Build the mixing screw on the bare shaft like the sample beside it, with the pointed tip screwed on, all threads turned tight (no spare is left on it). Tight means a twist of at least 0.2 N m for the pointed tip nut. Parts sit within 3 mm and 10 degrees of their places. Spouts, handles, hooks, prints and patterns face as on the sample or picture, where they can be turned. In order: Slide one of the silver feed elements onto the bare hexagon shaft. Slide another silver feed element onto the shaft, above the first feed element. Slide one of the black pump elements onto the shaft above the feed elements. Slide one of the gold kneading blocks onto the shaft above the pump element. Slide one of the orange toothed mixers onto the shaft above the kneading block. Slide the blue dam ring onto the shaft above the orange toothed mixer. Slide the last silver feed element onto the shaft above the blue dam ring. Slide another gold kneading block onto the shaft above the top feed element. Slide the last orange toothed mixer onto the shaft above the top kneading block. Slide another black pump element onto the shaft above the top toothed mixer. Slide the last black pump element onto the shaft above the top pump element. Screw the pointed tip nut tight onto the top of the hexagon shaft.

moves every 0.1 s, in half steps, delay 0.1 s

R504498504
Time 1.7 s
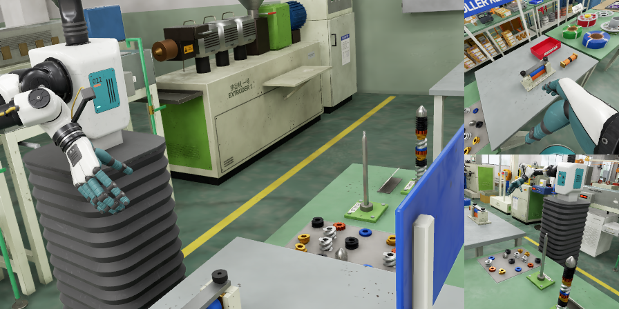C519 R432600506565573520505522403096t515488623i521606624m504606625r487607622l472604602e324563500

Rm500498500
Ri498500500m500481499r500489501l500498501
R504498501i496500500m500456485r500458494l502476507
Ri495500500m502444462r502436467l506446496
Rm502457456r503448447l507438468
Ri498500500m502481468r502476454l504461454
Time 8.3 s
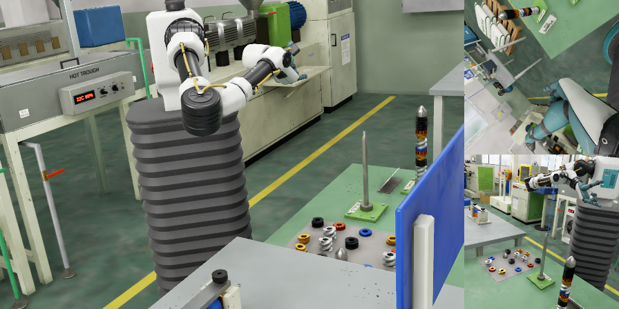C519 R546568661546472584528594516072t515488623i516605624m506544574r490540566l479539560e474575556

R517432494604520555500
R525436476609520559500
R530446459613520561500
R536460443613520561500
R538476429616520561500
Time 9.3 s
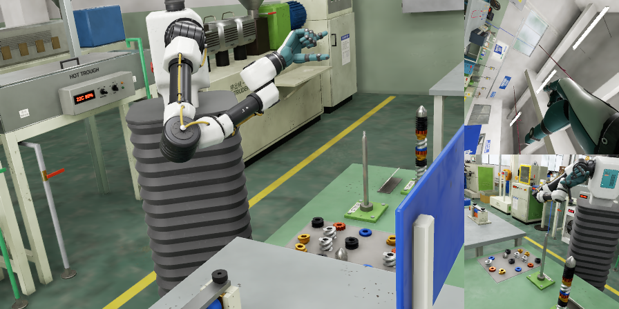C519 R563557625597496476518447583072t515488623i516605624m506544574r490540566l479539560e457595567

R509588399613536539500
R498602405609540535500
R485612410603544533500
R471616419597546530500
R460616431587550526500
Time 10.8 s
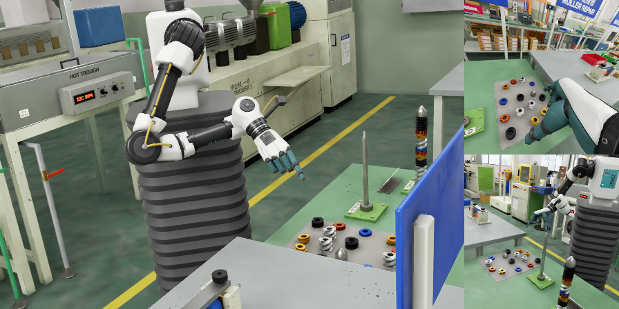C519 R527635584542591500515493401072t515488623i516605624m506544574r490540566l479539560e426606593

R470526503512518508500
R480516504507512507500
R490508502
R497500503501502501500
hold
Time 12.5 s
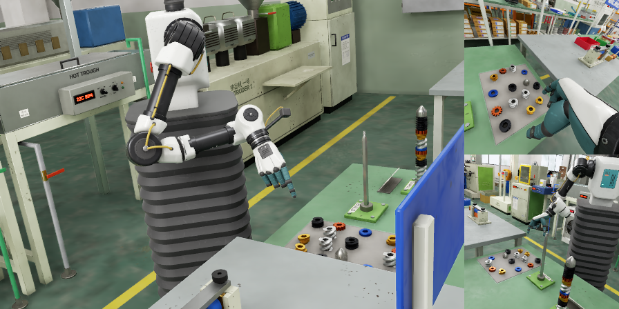C519 R527644582537593503508500400057t515498624i515595625m506544574r490540566l479539560e427608595

R573572474499484501500t500513500i500487500
R571572476499484501500t500513500i500488500
R557558482500488500500t500506500i500495500l500500499
R542542487500492500500t501519498i502482498m500500497r500501498l500500498
R522520493t500502500i500498500m501500500r500501500l500500499
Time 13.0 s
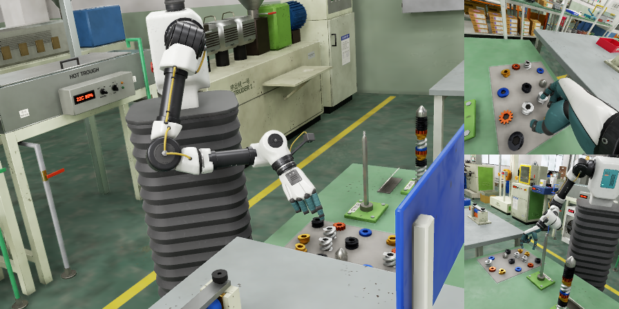C519 R543662576535593507520500402033t515513624i515579625m506544574r490540566l479539560e440613595

R508506500t500504500i500495500m500500501
Rt499494501i499507501r500500501l500500501
hold
hold
Rt500499500i500502500
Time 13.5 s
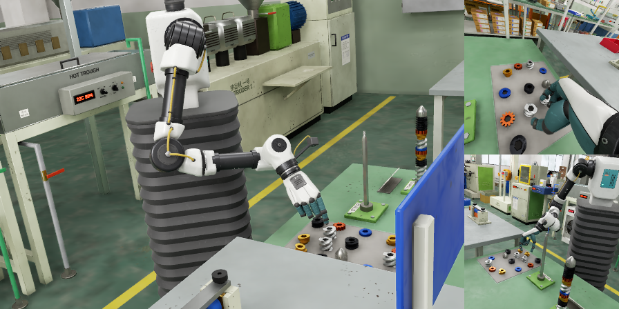C519 R545664576535593508521500402030t515516625i515578625m506544575r490540566l478539559e442614596

hold
R500498500
hold
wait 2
R510512501
R518528501500498500500
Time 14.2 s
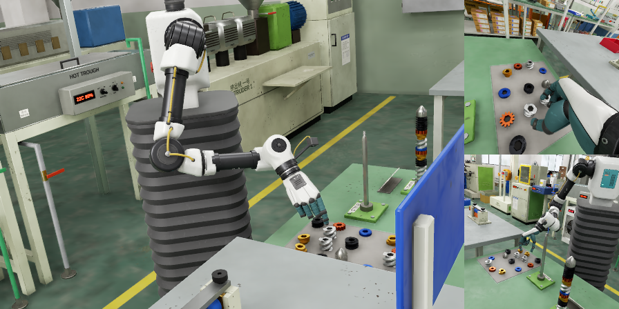C519 R545664575535593508521500402030t515516625i515578625m506544575r490540566l478539559e443615596

R521538501
R518540501
R513538501
R506532503t500507500i500494500
R504516501t500503500i500498500
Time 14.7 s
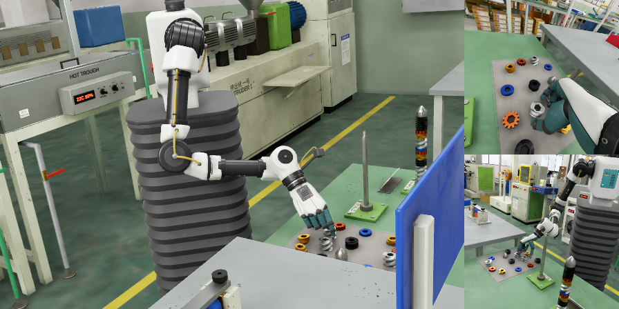C519 R549674575535593508522500402030t515516625i515578625m506544575r490540566l478539560e447618601

R504504501t500507499i500493499m500500498r500500499l500500499
Rt500505500i500495500m500500499r500499500l501500500
Rr500499500
Rt500503500i500496500m500500501r500500501
Ri500497499r500501500
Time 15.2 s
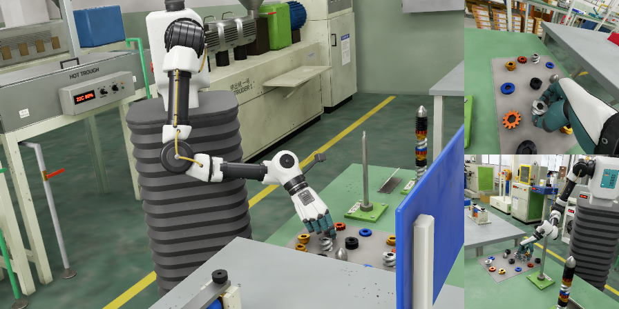C519 R550676575535593508522500402019t515523625i515571626m506544573r490540566l479539559e448618602

Rt501507498i501492498m500500499r500501498l500500499
Rt501513497i501487497m500500497r500500497l500500497
Rt501514497r500500497
Rt501514497i502486497m500500497r500500497l501500497
Rm500500497r500500497l501501498
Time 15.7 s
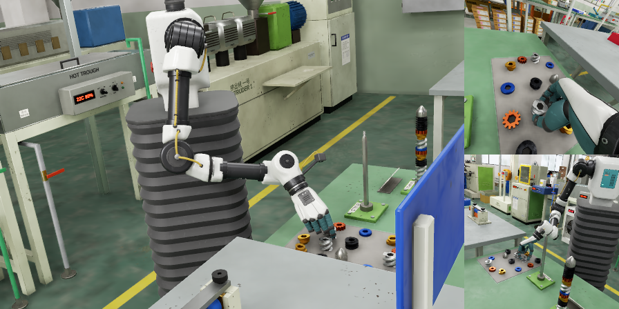C519 R550676575535593508522500402017t515525624i515569625m506544571r490540564l479539557e448618602

Rm500500497r500500497l501501498
Rm500500497r500500497l500500498
R501492501
R500470503i501487497m500500497r500501497l500500498
R502442504500496500500
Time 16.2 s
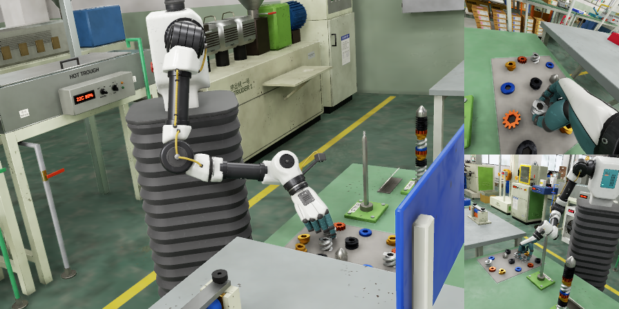C519 R550676575535593508522500402017t515525624i516569625m506544567r490540560l479540554e448618602

R510416509500488500500m500500497l500501498
R518400516500480500500
R526398524500474500500m500501498r499501499l500501499
R532400533500470500500
R541402538500468500500
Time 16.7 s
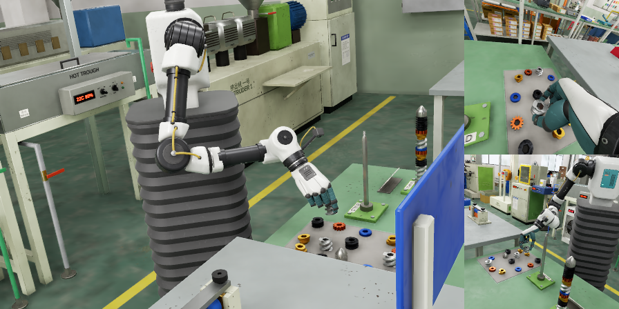C519 R553656578534593512534500406017t515525624i515569625m506544564r490541557l479541552e447613592

R541402541500468500500r500501499l500501499
R541402541500468500500
R540402539500466500500
R541404538500466500500
R543404539500466500500
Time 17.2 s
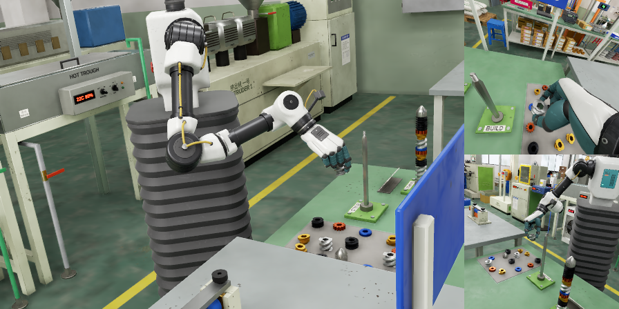C519 R563629589528593522562500422017t515525624i515569625m506545563r490542556l478542551e460606579

R544406544500468500500
R547416546500470500500
R555436556500474500500
R560462561500480500500
R558482561500484500500
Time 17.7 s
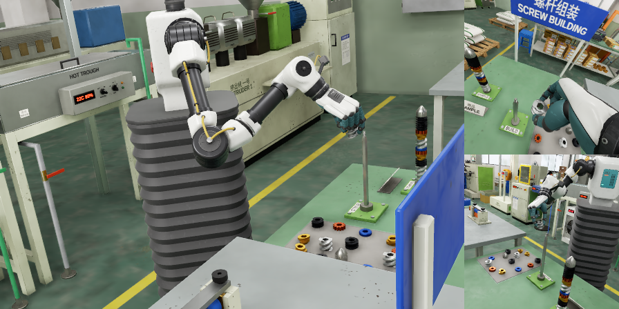C519 R574610599522593528579500439017t515525624i515569625m506545563r490542556l478542551e477608583

R546496551500490500500
R528502531
hold
hold
hold
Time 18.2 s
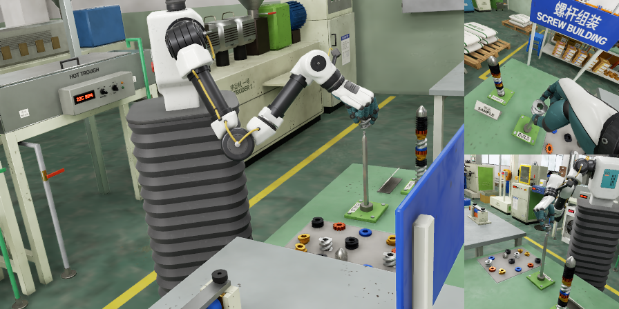C519 R584608609519593530584500445017t515525624i515569625m506545563r490542556l478542551e492615605

hold
hold
R499496504
R497496506
hold
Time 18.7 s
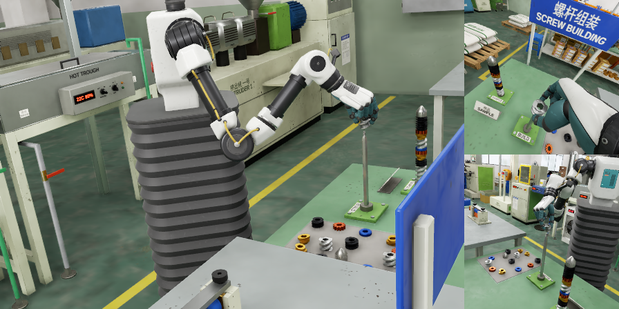C519 R584608609519593530584500445017t515525624i515569625m506545563r490542556l478542551e492615605

R497496503
hold
hold
R499512501500496500500
R500532500500492500500
R500548500
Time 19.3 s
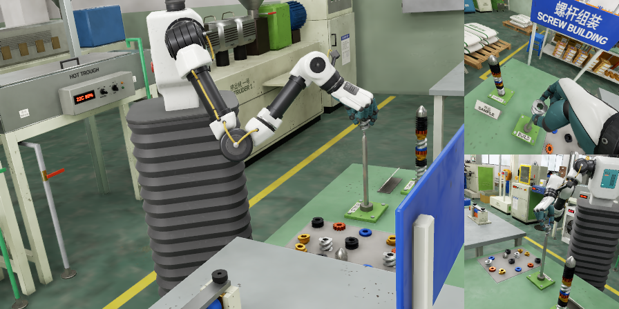C519 R584612609518593531585500447017t515525624i515569625m506545563r490542556l478542551e490616604

R499554501
R497572503
R497590503
R499604501
R500606503
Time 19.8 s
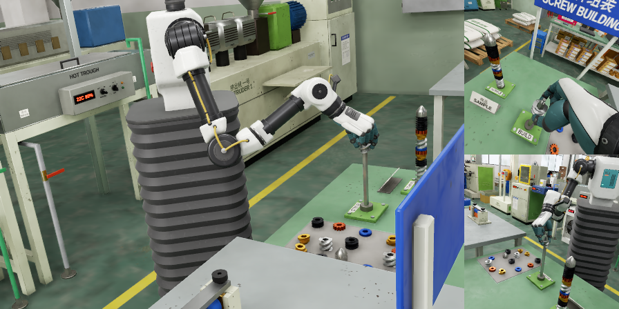C519 R584630609518593531586501448017t515525624i515569625m506545563r490542556l478542551e482619606

R500606503499500499500
R499606501
R499606501
R500602503t500511498i501490498
R499582501t500504499i500497499
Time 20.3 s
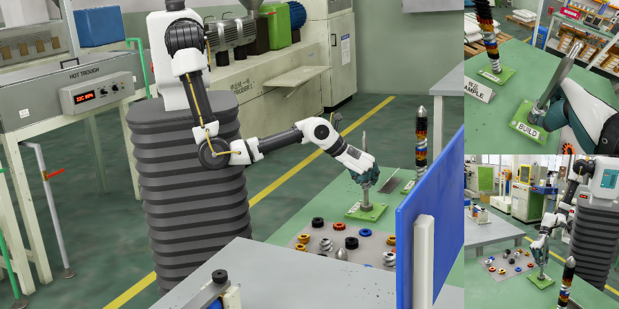C519 R584658609518593531586500449017t515525624i515569625m506545563r490542556l478542551e474622613

R497560503t500499500i500501500
R499528501t500497500i500503500
Rt500495500i500505500
R499498501t500491500i500508500m500499505r500500503l500498504
Rt501493500i500505500m500500506r500499504l500499503
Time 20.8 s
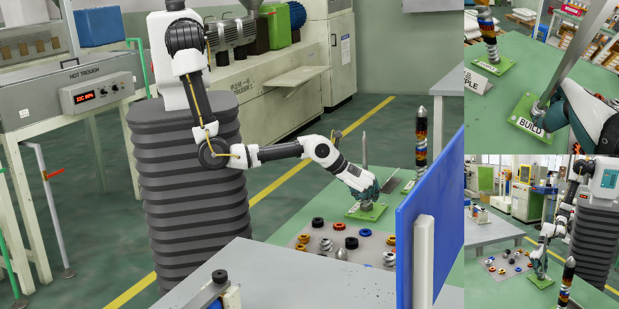C519 R584669609519593531586500448023t514521624i515574625m506545563r490542556l478542551e474623615

Rt501496500m500500506r500498507l501498506
Rm500500506r500499504l500500503
R500496500m500499505r500500504l500500503
R501496499r500500502l500500502
Rm500500502r500500502
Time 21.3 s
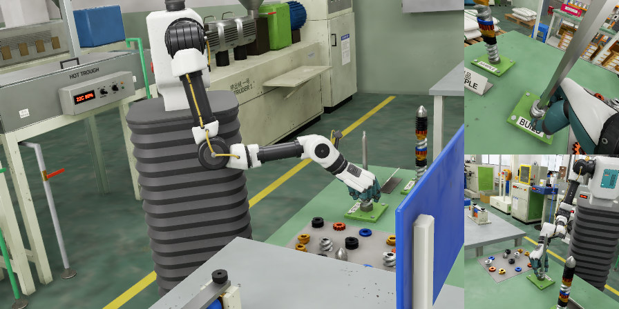C519 R584669609519593531586500448030t515515624i515578625m506543573r490541564l478540557e474623615

Rr500500502
Rr500500502l501500501
hold
R493494490r500499501
R480490471l500499501
R464488450500506500500
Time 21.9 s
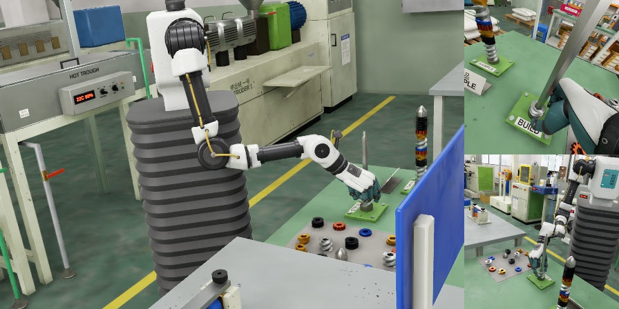C519 R583669607519593530586500448030t515515624i515578625m506544574r490540566l479540559e473623614

R449488434500514500500
R439490430500522500500
R435492435500530500500
R435494440500536500500
R438496443500538500500
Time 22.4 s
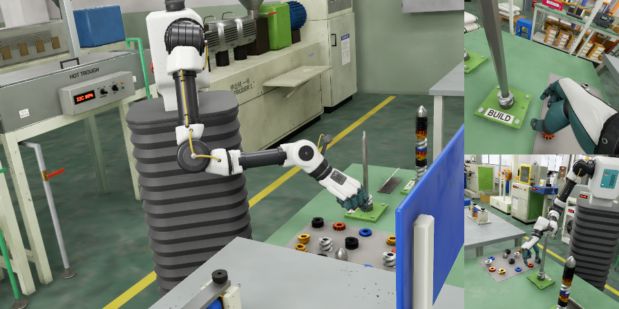C519 R569667590524593527575500434030t515515624i515578625m506544574r490540566l479539560e460619600

R440496442500536500500
R438498440500536500500
R438498440500538500500
R440498442500538500500
R441496443499536499500
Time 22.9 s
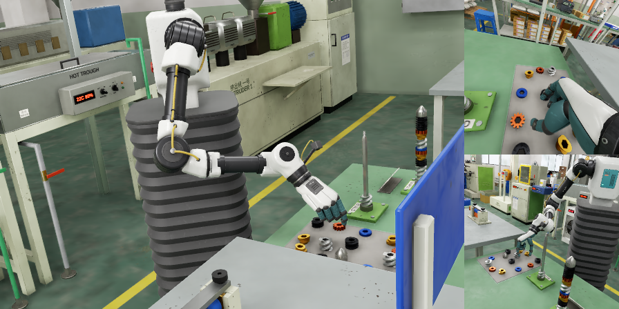C519 R552667573532593517546500411030t515515624i515578625m506544574r490540566l479539560e445610587

R441498443500536500500
R446498450500532500500
R457498461500526500500
R474498476499516501500
R491498492499508501500
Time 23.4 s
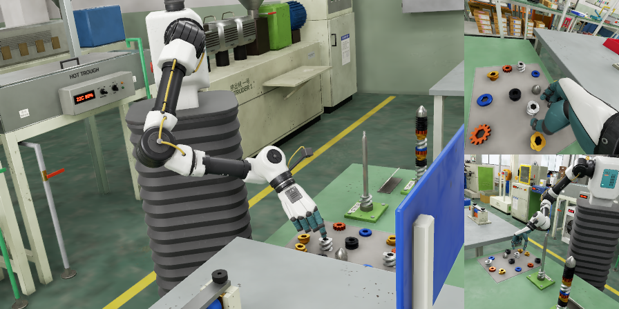C519 R539667561536593508523500403030t515515624i515578625m506544574r490540566l479539560e438601578

R500498500
hold
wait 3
R503498503
hold
hold
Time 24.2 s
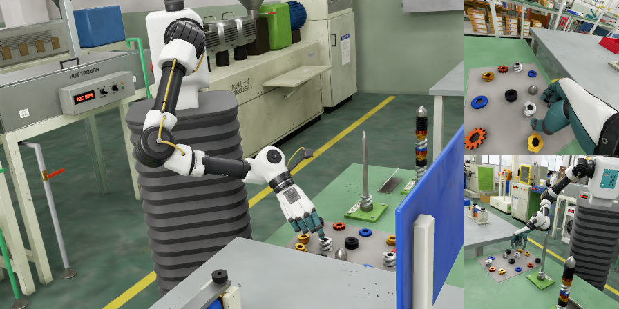C519 R539667560535593508522500402030t515515624i515578625m506544574r490540566l479539560e439602578

R501498501
hold
R504500501
R517514502
R528530502
R526542502500500500500
R517540502t500506500i500494500
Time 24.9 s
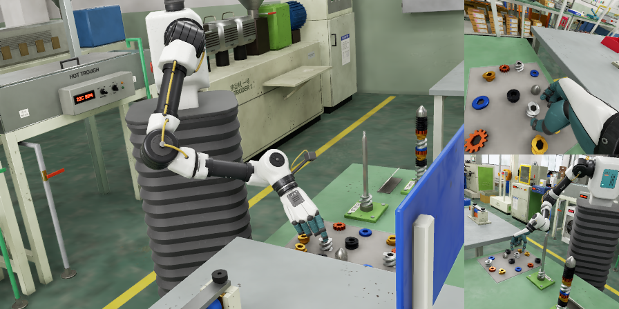C519 R542670560536593508522500402030t515515624i515578625m506544574r490540566l479539560e441606582

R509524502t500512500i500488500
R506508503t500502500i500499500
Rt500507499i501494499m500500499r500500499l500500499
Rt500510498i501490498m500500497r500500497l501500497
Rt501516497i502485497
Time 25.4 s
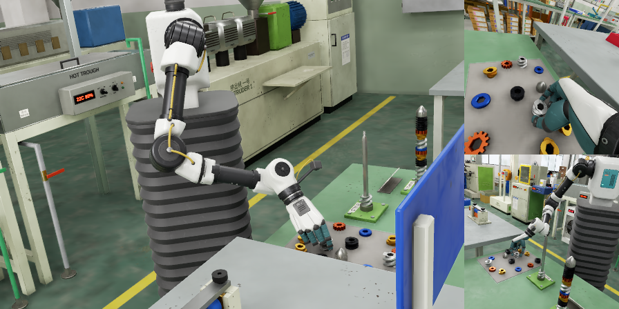C519 R545676560536593508522500402021t515522624i515572625m506544574r490540566l479539559e444610588

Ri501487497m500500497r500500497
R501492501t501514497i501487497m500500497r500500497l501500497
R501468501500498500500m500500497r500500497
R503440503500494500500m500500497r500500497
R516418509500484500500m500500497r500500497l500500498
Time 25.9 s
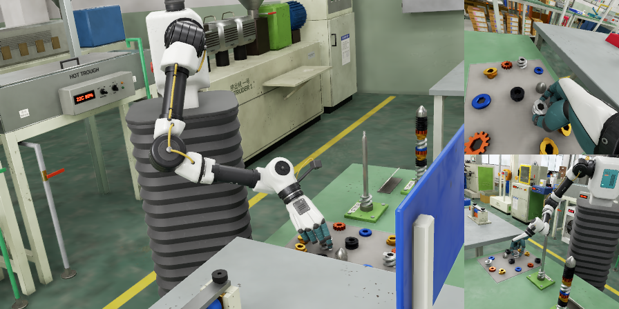C519 R545674560536593508523500403017t515525624i515569625m506544569r490540562l479539555e444609586

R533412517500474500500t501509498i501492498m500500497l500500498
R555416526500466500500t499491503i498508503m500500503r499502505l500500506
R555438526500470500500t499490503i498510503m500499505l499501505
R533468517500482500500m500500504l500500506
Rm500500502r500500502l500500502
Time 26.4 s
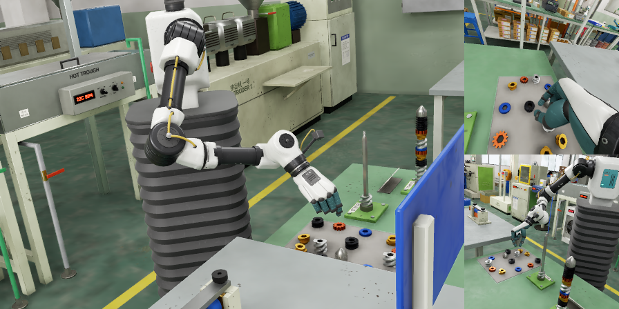C519 R554654565533593516543500410006t515532624i515563625m507543569r490541563l479539558e447598572

Rm500500502
Rt500492500i500508500
Rt500488500i500512500m500500502r500499501
Rt500489500m500500502
hold
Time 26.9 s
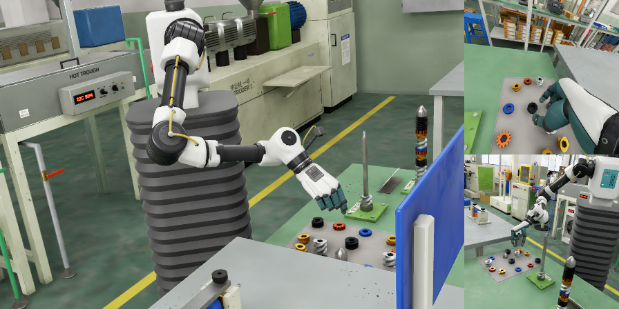C519 R555654565533593516545500411024t515520624i515575625m507543572r490540566l479539559e448598571

Rm500501502
hold
hold
hold
R493502502500508500500
R484508499500516500500
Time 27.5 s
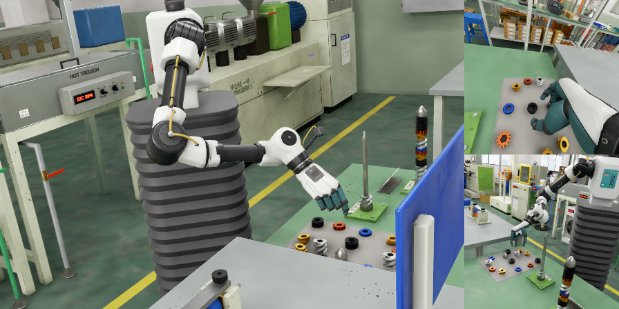C519 R555654565533593516545500411030t515516624i515578625m507544575r490540566l479539560e448598571

R474516498500524500500
R467520497499530501500
R465524497499534501500
R463524496500534500500
R463524496500534500500
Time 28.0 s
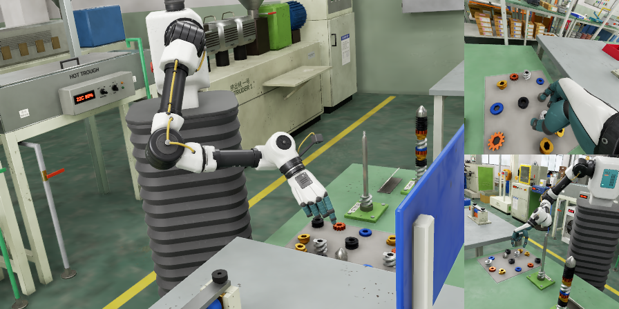C519 R547659564536593508522500402030t515516624i515578625m507544575r490540566l479539560e444604579

R463524496500534500500
R466522496500534500500
R469522496499534501500
R474518498499526501500
R482512499500518500500
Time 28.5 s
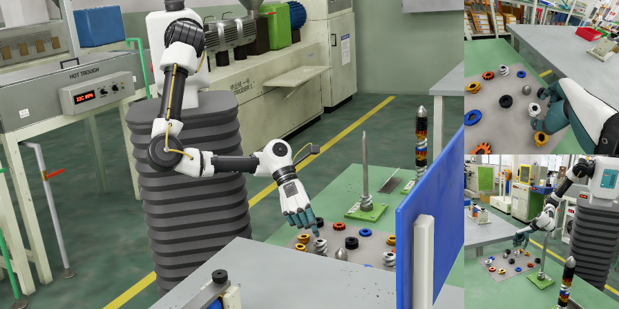C519 R537666562536593496490500400030t515516624i515578625m507544575r490540566l479539560e442611589

R490504499500510500500
R497500500
hold
hold
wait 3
R508504500500506500500
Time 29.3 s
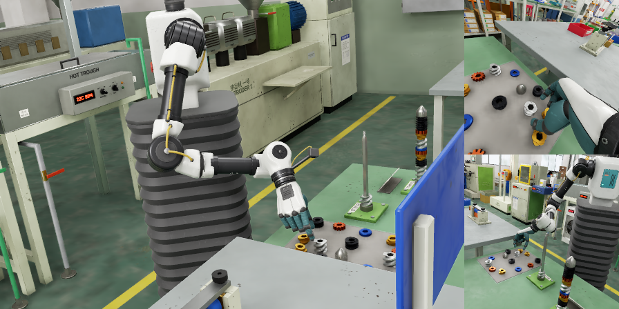C519 R536667561536593495486500401030t515516624i515578625m507544575r490540566l479539560e442611590

R517512497500512500500
R524524495501514501500
R521532495501514501500
R514532497
R506528500t500507500i500494500
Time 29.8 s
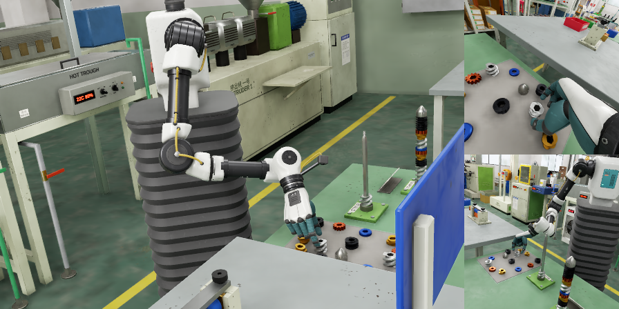C519 R540673560535593492476501403030t515516624i515578625m507544575r490540566l479539560e449615595

R503516500t500512500i500488500
R503506500t500505500i500494500
R504498501t500505499i501496499m500500499r500500499l500500499
Rt500509498i501492498m500500497r500500497l501500498
Rt501514497i502487497l501500497
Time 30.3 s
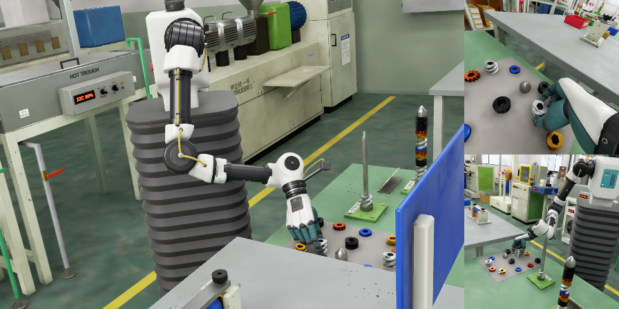C519 R541676559535593492476501403018t515524624i515570625m507544574r490540565l478539559e451617597

Rm500500497r500500497
Rt501513497i501487497m500500497r500500497l501500497
Rm500500497r500500497
R499496501m500500497r500500497l501501498
Rt502513497m500500497r500500497l500500498
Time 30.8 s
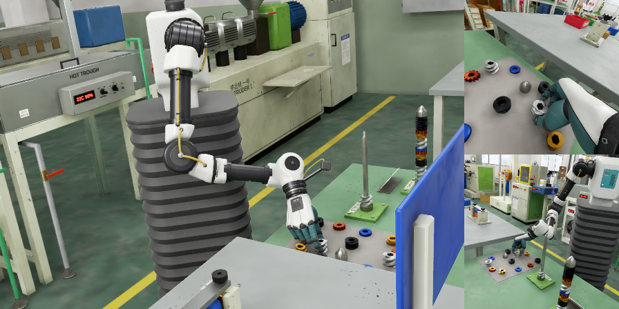C519 R541676560535593492476501403017t515525624i515569625m507544569r490540561l479539555e451617597

hold
Rm500500497r500501497l500500498
hold
Rm500500497l500501499
R501480501
R501450501500498500500t500514497m500501498r500501499l500501499
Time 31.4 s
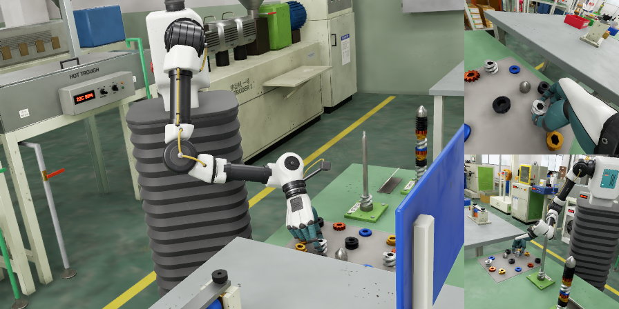C519 R541676559535593492476501403017t516525624i515569625m507544565r490541557l479540552e451617597

R512424505500488500500
R529408513497474500500
R546410521499466501500t501513497r499501499l500501499
R563416529500460500500
R569428531500460500500
